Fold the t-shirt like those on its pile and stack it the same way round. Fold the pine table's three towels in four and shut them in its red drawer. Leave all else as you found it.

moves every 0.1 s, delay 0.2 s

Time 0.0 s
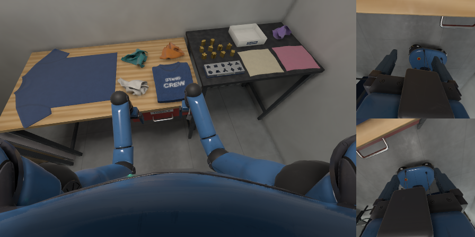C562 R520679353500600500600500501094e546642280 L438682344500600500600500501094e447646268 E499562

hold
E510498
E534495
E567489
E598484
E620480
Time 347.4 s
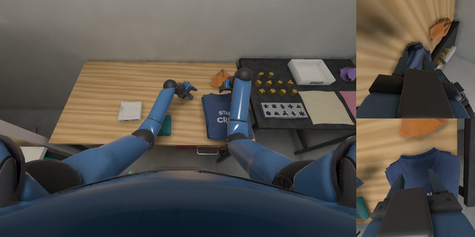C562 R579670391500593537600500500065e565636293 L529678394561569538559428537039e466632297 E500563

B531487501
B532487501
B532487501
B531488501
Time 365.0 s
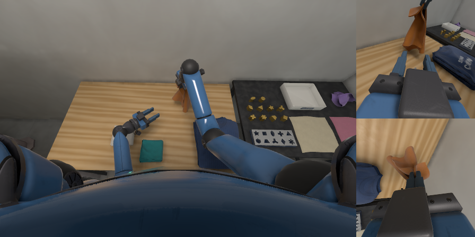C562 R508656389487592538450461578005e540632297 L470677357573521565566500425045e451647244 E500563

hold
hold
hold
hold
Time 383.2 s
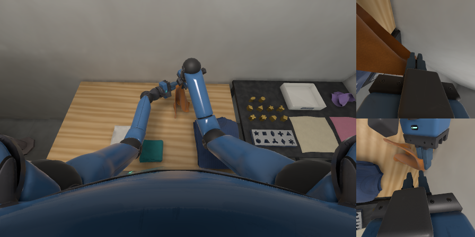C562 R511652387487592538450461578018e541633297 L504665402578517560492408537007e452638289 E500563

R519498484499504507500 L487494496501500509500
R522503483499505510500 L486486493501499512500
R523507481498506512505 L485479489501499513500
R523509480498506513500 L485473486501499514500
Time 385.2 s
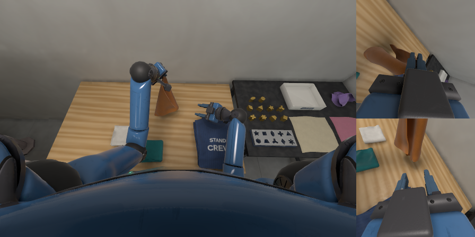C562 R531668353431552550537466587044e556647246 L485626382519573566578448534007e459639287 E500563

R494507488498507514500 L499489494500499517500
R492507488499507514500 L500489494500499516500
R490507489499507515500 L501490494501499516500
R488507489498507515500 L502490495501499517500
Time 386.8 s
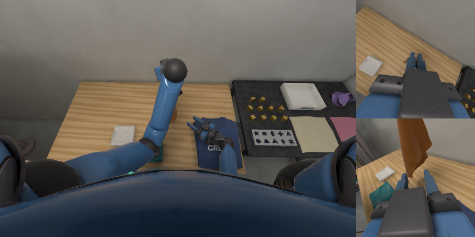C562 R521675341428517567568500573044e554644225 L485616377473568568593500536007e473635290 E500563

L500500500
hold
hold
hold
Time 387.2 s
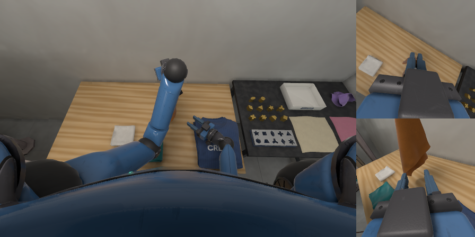C562 R521675342428517567568500573044e554644226 L485616377474568568593500536007e473635290 E500563

hold
hold
B498504500
B494513500
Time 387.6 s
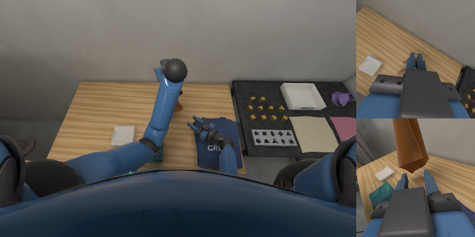C562 R521675342428518567568500573044e554644226 L485616377474568568593500536007e473635290 E500563

B490523499
L495498498500500500500 B486531498
L493498497 B484537499
B483538499
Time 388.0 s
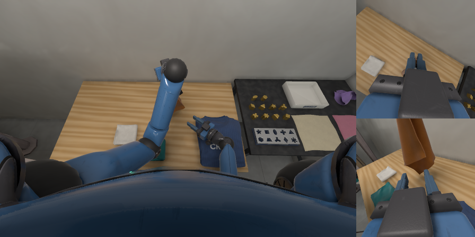C562 R520676341427517567568500574044e552644225 L485617377473568568593501537007e471634289 E500563

L498500499 B484535499
B487529499
R505501501500500501500 B492520499
R505501502 B496508499
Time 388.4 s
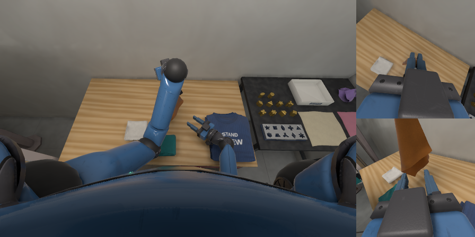C562 R522675342428518567568499573044e556644227 L486616377474568568593500536007e475635291 E500563

hold
hold
hold
hold
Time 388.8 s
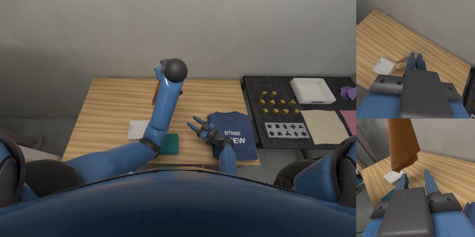C562 R521675342428517567568500573044e553644226 L485617377473568568593500536007e473635289 E500563

hold
hold
hold
hold
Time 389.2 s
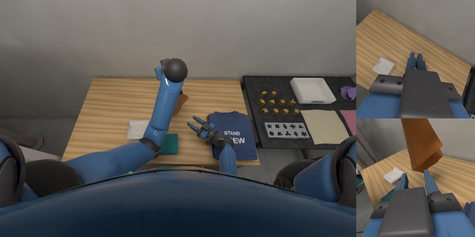C562 R522675342428517567568500574044e555644226 L486616377473568568593500537007e474635290 E500563

hold
hold
hold
hold
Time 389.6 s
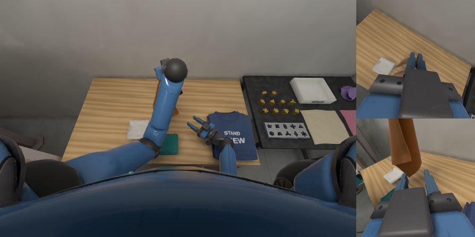C562 R521675342428517567568500573044e553644226 L485617377473568568593500536007e473635290 E500563

hold
hold
hold
hold
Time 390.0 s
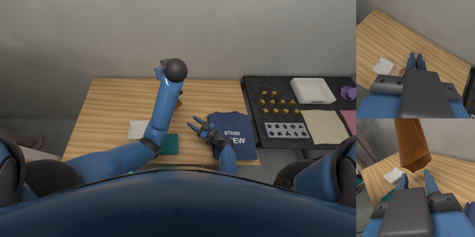C562 R521675342428517567568500573044e554644226 L486616377473568568593500536007e473635290 E500563

hold
hold
hold
hold
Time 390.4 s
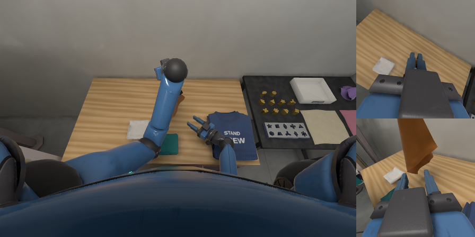C562 R521675342428517567568500573044e554644226 L485616377473568568593500536007e473635290 E500563

hold
hold
hold
hold
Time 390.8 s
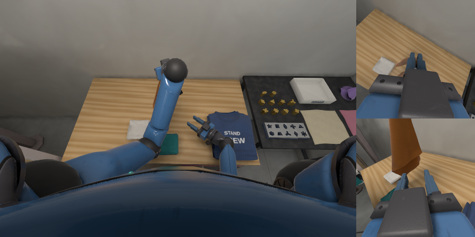C562 R521675342428517567568500573044e554644226 L485616377473568568593500536007e473635290 E500563

hold
hold
hold
hold
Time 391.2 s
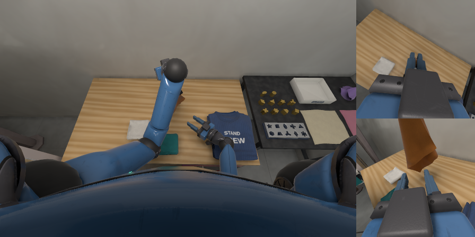C562 R521675342428517567568500573044e554644226 L485616377473568568593500536007e473635290 E500563

hold
hold
hold
hold
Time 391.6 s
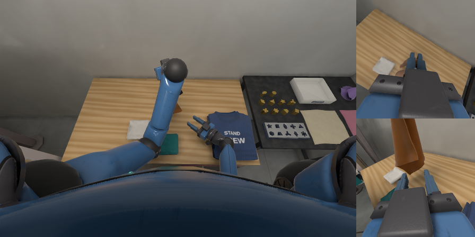C562 R521675342428517567568500573044e554644226 L485616377473568568593500536007e473635290 E500563

hold
hold
hold
hold
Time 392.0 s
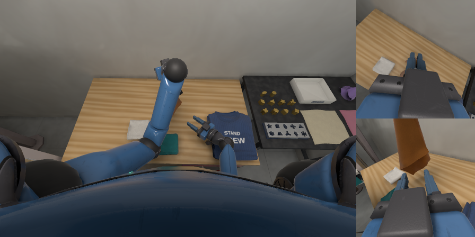C562 R521675342428517567568500573044e554644226 L485616377473568568593500536007e473635290 E500563

hold
hold
hold
hold
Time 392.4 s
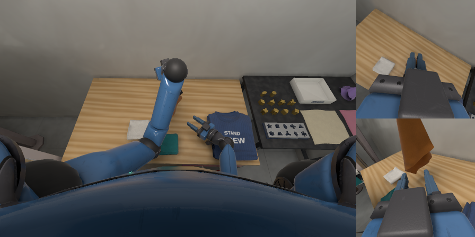C562 R521675342428517567568500573044e554644226 L485616377473568568593500536007e473635290 E500563

hold
hold
hold
hold
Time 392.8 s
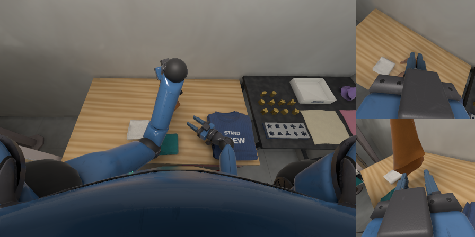C562 R521675342428517567568500573044e554644226 L485616377473568568593500536007e473635290 E500563

hold
hold
hold
hold
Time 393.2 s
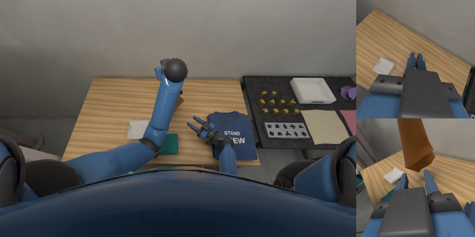C562 R521675342428517567568500573044e554644226 L485616377473568568593500536007e473635290 E500563

hold
hold
hold
hold
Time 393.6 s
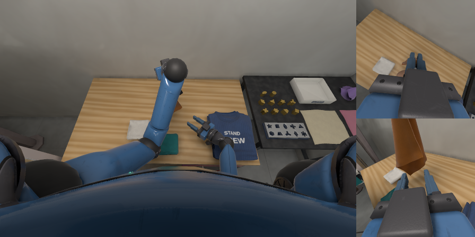C562 R521675342428517567568500573044e554644226 L485616377473568568593500536007e473635290 E500563

hold
hold
hold
hold
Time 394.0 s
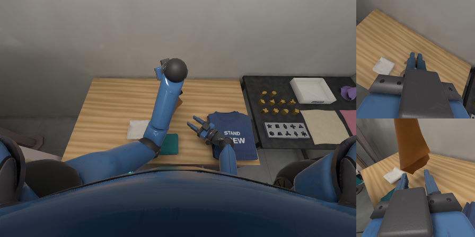C562 R521675342428517567568500573044e554644226 L485616377473568568593500536007e473635290 E500563

hold
hold
hold
hold
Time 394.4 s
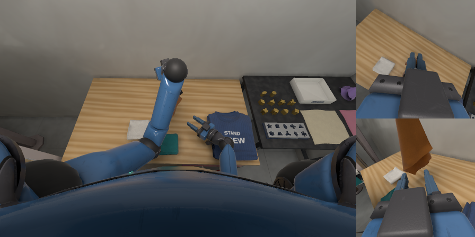C562 R521675342428517567568500573044e554644226 L485616377473568568593500536007e473635290 E500563

hold
hold
hold
hold
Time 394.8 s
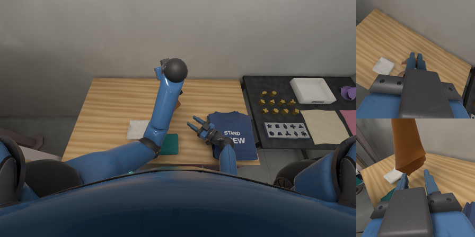C562 R521675342428517567568500573044e554644226 L485616377473568568593500536007e473635290 E500563

hold
hold
hold
hold
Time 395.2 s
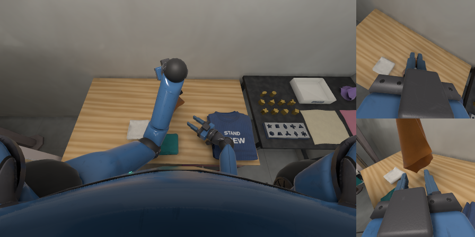C562 R521675342428517567568500573044e554644226 L485616377473568568593500536007e473635290 E500563

hold
hold
hold
hold
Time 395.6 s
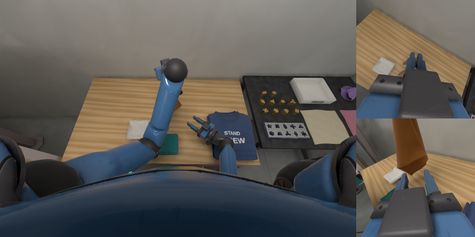C562 R521675342428517567568500573044e554644226 L485616377473568568593500536007e473635290 E500563

hold
hold
hold
hold
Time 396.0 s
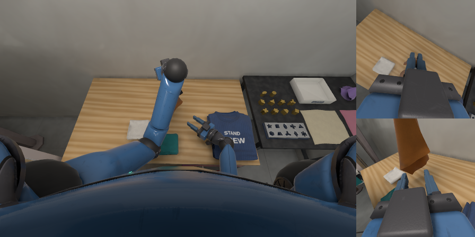C562 R521675342428517567568500573044e554644226 L485616377473568568593500536007e473635290 E500563

hold
hold
hold
hold
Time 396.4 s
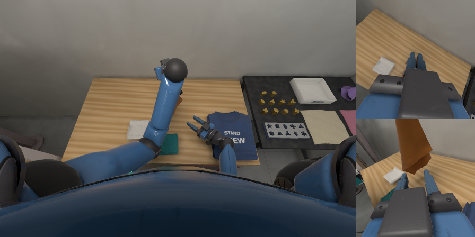C562 R521675342428517567568500573044e554644226 L485616377473568568593500536007e473635290 E500563

hold
hold
hold
hold
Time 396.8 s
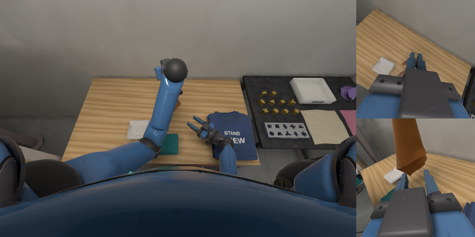C562 R521675342428517567568500573044e554644226 L485616377473568568593500536007e473635290 E500563

hold
hold
hold
hold
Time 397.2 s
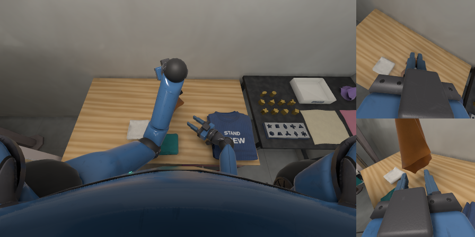C562 R521675342428517567568500573044e554644226 L485616377473568568593500536007e473635290 E500563

hold
hold
hold
hold
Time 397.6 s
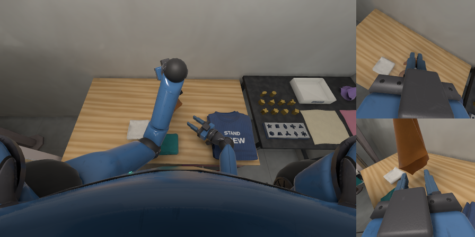C562 R521675342428517567568500573044e554644226 L485616377473568568593500536007e473635290 E500563

hold
hold
hold
hold
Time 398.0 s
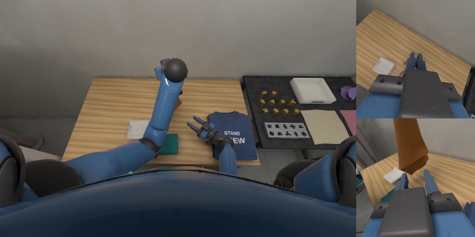C562 R521675342428517567568500573044e554644226 L485616377473568568593500536007e473635290 E500563

hold
hold
hold
hold
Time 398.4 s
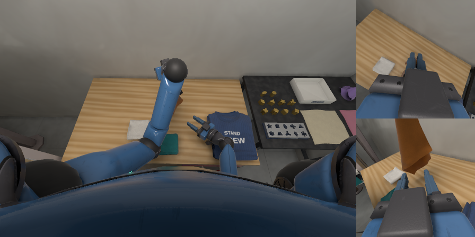C562 R521675342428517567568500573044e554644226 L485616377473568568593500536007e473635290 E500563

hold
hold
hold
hold
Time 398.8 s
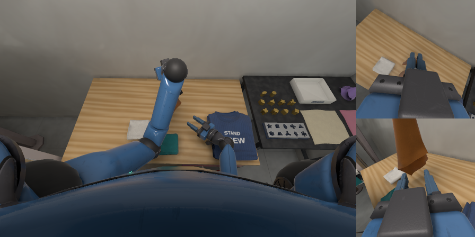C562 R521675342428517567568500573044e554644226 L485616377473568568593500536007e473635290 E500563

hold
hold
hold
hold
